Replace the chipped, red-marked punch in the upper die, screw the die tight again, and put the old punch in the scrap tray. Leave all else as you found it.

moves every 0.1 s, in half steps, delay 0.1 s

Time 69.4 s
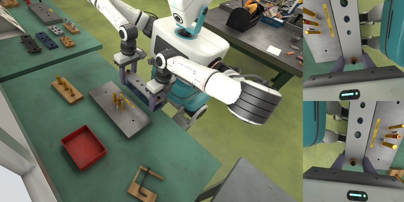C550 R488655410500600500426500433056e444574470 L524655370500600500574500567056e564568310

R502530500e494514490 L502530500e485514500
R502520500e496510493 L502518500e491508502
R500516500e498508493 L502514500e493504504
R500506500e499504496 L500506500e498504501
Re500504498 Le496502501
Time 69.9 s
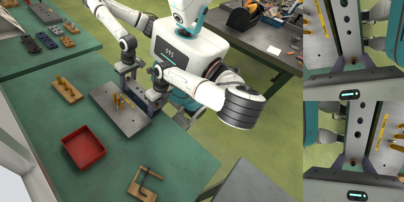C550 R488665410500600500426500433056e442578467 L524665370500600500574500567056e559571309

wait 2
R500506500 L500506500
R500508500 L500510500
R500510500
R500518500500498500516 L500518500500498500516
R500512500 L500512500
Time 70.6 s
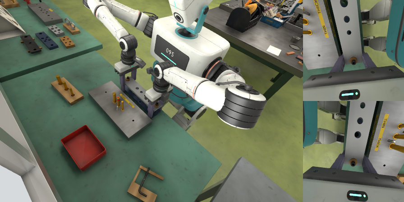C550 R488665410500600500426500433056e442579467 L524665370500600500574500567056e559572309

R500498500 L500500500
R500462502 L502464500
R500420502e516460525 L502426500
R500396500e522452528 L502406500e542460506
R498392493500500500460e522456520 L500400494e544462507
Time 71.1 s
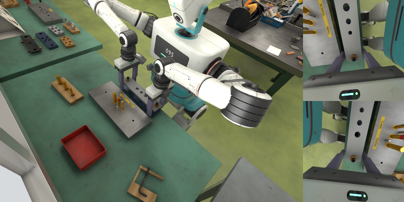C550 R488657410500600500426500433072e444575470 L524658370500600500574500568072e562569310

R491412463502500500460e518464484 L494408474e547478495
R484440426502500500460e514472444 L490426448e551496486
R480470400e510486420 L483458419e549516477
R476490391e510496412 L478482401e544530472
R475500395498500500476e513502417 L477494395e539532475
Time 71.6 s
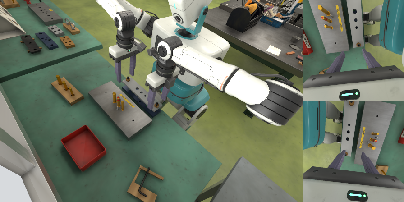C550 R485637396500600501426501433054e448566461 L521637359500600500574500567072e576565307

R479502404 L477494395e532530481
R483502428498500501500 L475494395e524526486
R487500453 L477494397e518520488
R492500475 L479494406e511516490
L480496416e503512495
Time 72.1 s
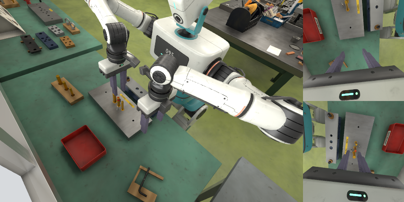C550 R480637374500600501426501433032e452567443 L515635330500600501574499567072e584573302

R500502500 L485498436
L489498460
L495498480
hold
hold
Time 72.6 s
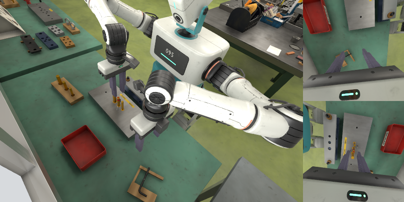C550 R480637373500600500426500433030e452567443 L512634315500600500574500567072e585576301

hold
hold
hold
R500502500
hold
hold
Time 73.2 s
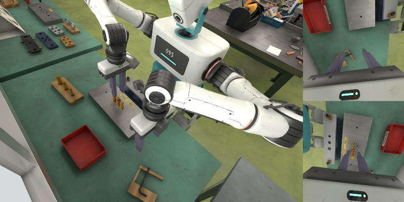C550 R480637373500600500426500433030e452567443 L511634315500600500574500568072e584575301

hold
R500520500
R500542498
R500546498
R500540500
R500532500
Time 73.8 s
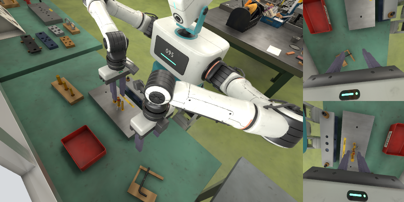C550 R480644373500600500426500433030e451570442 L511634315500600500574500567072e584575301

R500522500500500500470
R500512500
R500506500
hold
hold
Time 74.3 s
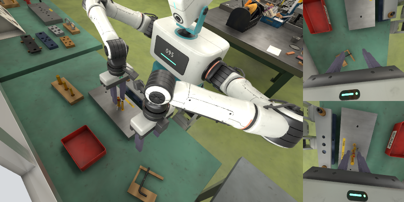C550 R480650373500600500426500433030e450573441 L511634315500600500574500568072e584575301

hold
hold
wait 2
R500484500
R500466500
R500446500
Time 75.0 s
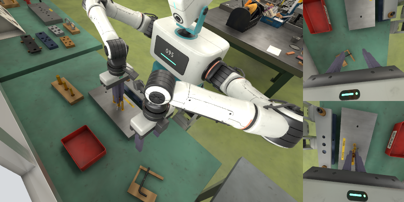C550 R480648373500600500426500433012e450572441 L511634315500600500574500568072e584575301

R495436497
R476448480
R456468460
R443490446e510506468
R440506445e511512464
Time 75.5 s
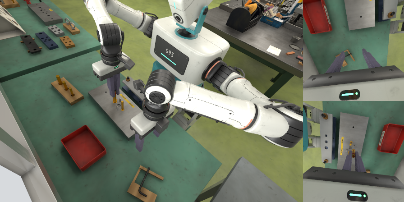C550 R475635368500600500426500433012e453569440 L512634316500600500574500568072e584575301

R446520453
R458532462
R475544477
R490552489 L500500500
R497554497
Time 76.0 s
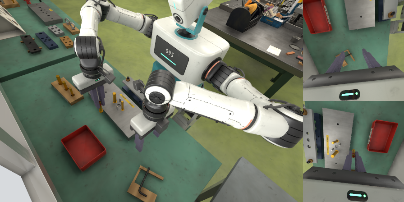C550 R462642357500600501426501433012e454575431 L511634315500600500574500568072e584576301

R498554500
R500544500
R500532500500500500518
R502518500
hold
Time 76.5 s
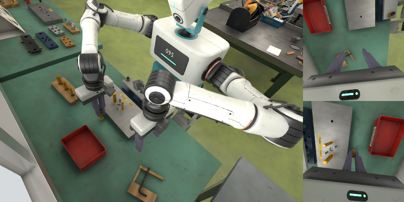C550 R462655356500600500426500433012e452581431 L511634315500600500574500567072e584576301

R500500500
hold
hold
hold
hold
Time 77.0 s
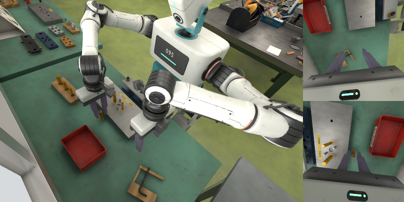C550 R462655357500600500426500433030e452581431 L511634315500600500574500568072e584576301

hold
hold
R500494500
R500464500
R498432501
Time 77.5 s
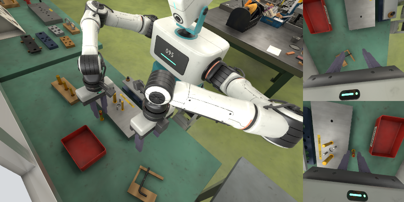C550 R462654357500600500426500433030e452581431 L511634315500600500574500568072e584576301

R487416511
R469418525
R443446545e486478546
R423480561e474494562
R415498567e471506565
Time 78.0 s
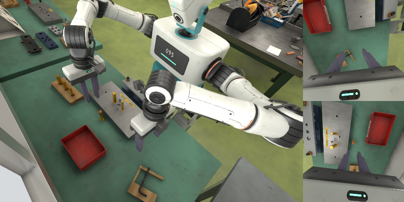C550 R452636364500600500426500433030e452573437 L512634315500600500574500568072e584575301

R415502567e476508564
R417502568e480508563
R414502569
R415500567
R417502566
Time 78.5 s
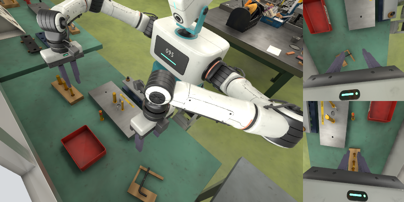C550 R429636383500600500426500433030e445576455 L511634315500600500574500568072e585575301

R423506561
R435512552
R461522531
R485528511
R498518501
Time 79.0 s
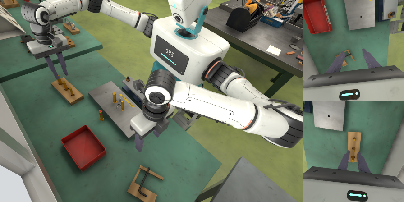C550 R412639396500600500426500433030e442580464 L511634315500600500574500568072e585575301

R500506500
hold
hold
R500520500
R500540500
R498546500
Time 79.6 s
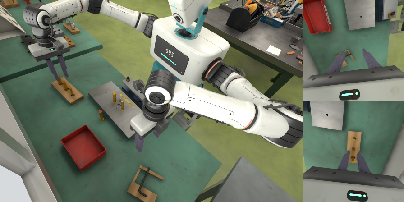C550 R412643396500600500426500433030e441582465 L512634315500600500574500568072e584575301

R498542500e497510503
R500532500
R500522500500500500470
R500514500
hold
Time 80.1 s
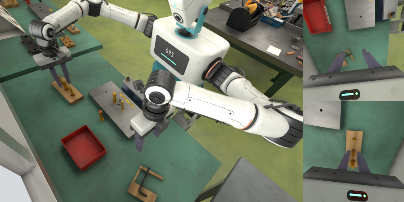C550 R412653396500600500426500433030e440585465 L511634315500600500574500567072e584575301

hold
R500500500
hold
hold
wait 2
R500482500
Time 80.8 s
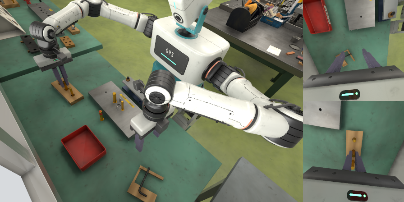C550 R412654396500600500426500433012e440585465 L511634315500600500574500568072e584575301

R500462500
R500440500
R502426499
R511408497
R525404492
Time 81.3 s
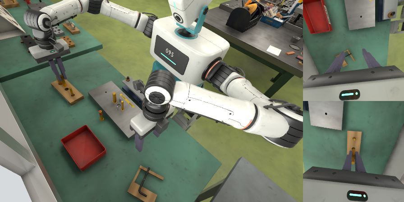C550 R412641396500600500426500433012e442581464 L511634315500600500574500568072e584575301

R557428479
R588462471500500500500e514468493
R603486466e514472493
R606496463
R606500463
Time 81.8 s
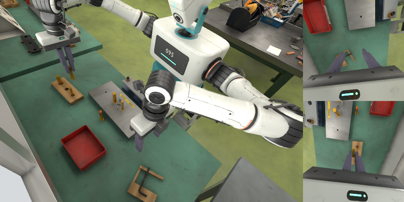C550 R430626390499600500426499433012e446571462 L512634315500600500574500568072e584576301

R606500463
R606500463
R608500464
R608500464e523476456
R604502464e526476453
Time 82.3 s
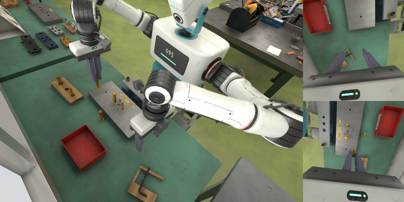C550 R460626379499600500426500433012e449567453 L511634315500600500574500568072e584576301

R584522472e519490459
R559544480
R530548489
R509538496
R500520500
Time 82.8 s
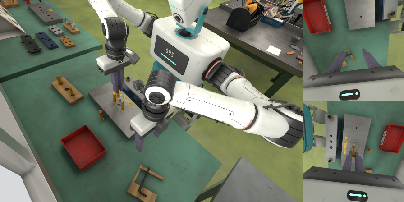C550 R480633373500600500426500433012e454565443 L511634315500600500574500567072e584575301

R498506501
hold
hold
hold
R500522498505500503500
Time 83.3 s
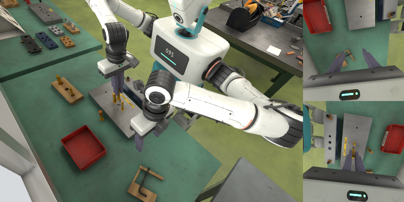C550 R480636373500600500426500433012e453566443 L511634315500600500574500568072e584575301

R500546498508500508500
R500552498508500508500
R502544500506500508500
R502530500505500505500
R500520498
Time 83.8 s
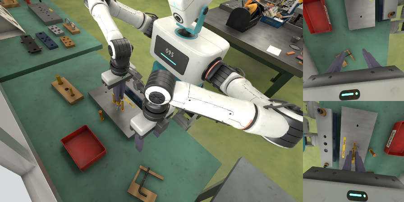C550 R480647373494600507426500433012e454569437 L511634315500600500574500568072e584575301

R503510495
R506504493499500498500
R502504499493500494500
R500500502490500491500
R497502503490500491500
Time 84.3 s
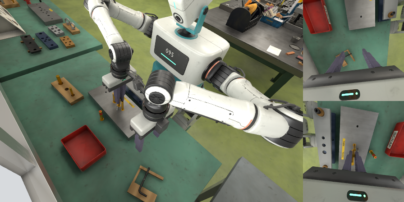C550 R480649372495600505426500433012e454570436 L511634315500600500574500567072e584575301

R497504503492500492500
R497504503
hold
hold
R500502502502500500518
hold
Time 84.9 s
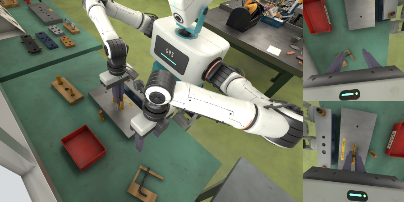C550 R480650373500600499426500433012e450572442 L512634315500600500574500568072e585575301

hold
hold
hold
hold
R500494500 L501500504
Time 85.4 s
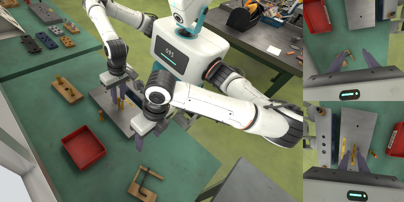C550 R480650373500600500426500433030e450572441 L511634315500600500574500568072e584575301

R500464502e508478508 L508504533
R501436511500500500540 L514508566
R510446548500500500540 L519510587
R520474585500500500540 L521512596
R521496602500500500540 L524514601e485480511
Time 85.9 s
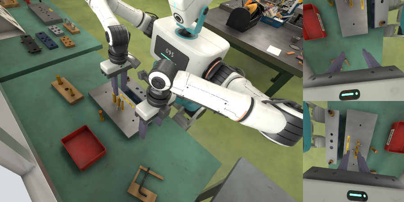C550 R481640380500600500426500433030e451567447 L515636331500600499574500568072e584574302

R523506605500500500539 L524514601e478476515
R522510599 L523514603e469474517
R521510588502500499500 L522512600e462472521
R514506566 L520512592
R510504544 L517510579
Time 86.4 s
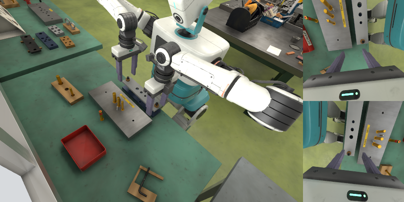C550 R487641406500600499426499433072e448567469 L521640359500600499574501568072e576567306

R505502522 L512508557
L509506539
L503502519
hold
hold
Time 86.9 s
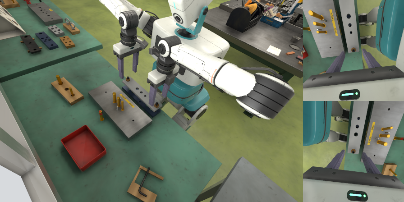C550 R488641410500600500426500433072e448568474 L524641370500600499574500568072e568563311

hold
R500528500 L500528500
R500556500e493512488 L500554500
R500566500 L500566500
R500566500 L500568500e476520496
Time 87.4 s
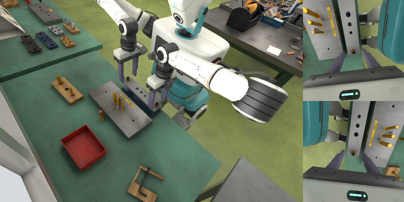C550 R488649410500600500426500433072e447569472 L524649370500600500574500568072e567565310

R500566500 L500566500e476520498
R500562500 L500560500e478522497
R500546500 L500548500e482518498
R500530500500500500460 L500530500500500500460
R500516500500500500460 L500514500500500500460
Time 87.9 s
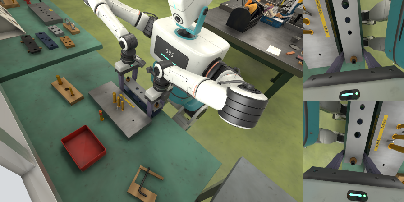C550 R488665410500600500426500433072e444576467 L524665370501600500574500568072e560571310

R500506500498500500460 L500506500500500500460
hold
R500500500500500500460
R500500500500500500490 L500500498500500500460
R500500500500500500490 L500500500500500500490
R500500500500500500490 L500500500500500500490
L500500500500500500490
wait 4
R500486500 L500486500
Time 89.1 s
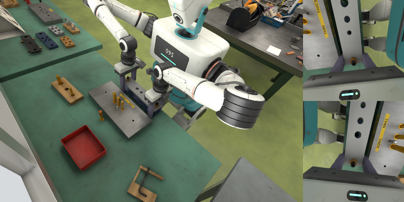C550 R488666410500600500426500433056e443577467 L524666370501600500574500567056e559572310

R500472500 L500470500
R498450500 L499450498
R500436502 L500436500500500502500
R500418500 L500418500
R500412500e517466521 L500410498
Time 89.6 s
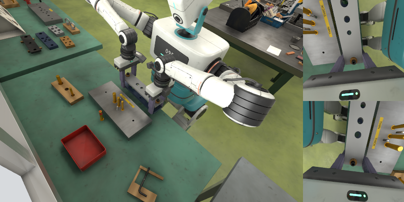C550 R488656410501600500426501433056e444574469 L524656370501600500574499567056e562569310

R498414500e518466519 L499412498
R493420496e516472517 L493420494
R475430485e510484509 L475430483
R455444472e504494501 L456444470
R440468462e498504491 L440466460
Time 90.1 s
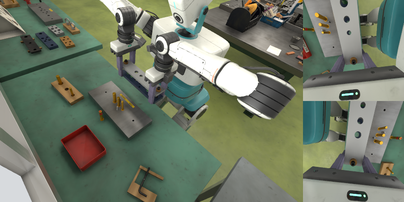C550 R484636408500600500426501433056e448567474 L520636368501600500574499567056e569562311

R431486456e494510484 L431486456
R429494455e493512480 L429494453
R431496456e495510478 L431494454
R441502462e495510478 L441500462
R456508470e494510482 L456508470
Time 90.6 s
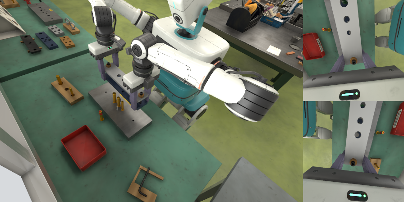C550 R466635396501600501426501433056e446569469 L502635356501600500574499567056e563566311

R475514483e495510486 L475514483
R491516494e497508497 L491516494
R500508500e500502502 L500506500
Re500500502
hold
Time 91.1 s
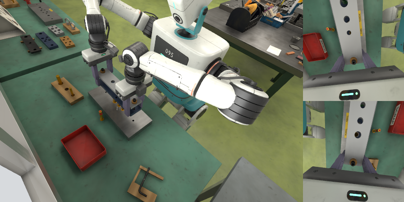C550 R461640393501600500426501433056e445572466 L497640353501600500574499567056e559569311

hold
hold
R501500502 L501498502
R501506502 L501506502
R501510502 L501510502
R502508500 L502508500
